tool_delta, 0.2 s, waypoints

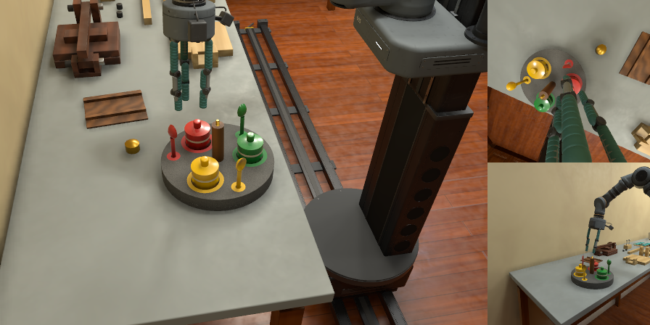R -96 607 844, -3 98 -21, -98 1 18, 45. Base. Camera 1647, 2 68 73, 100 -3 0

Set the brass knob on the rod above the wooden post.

R496537517497495483500 B500501500
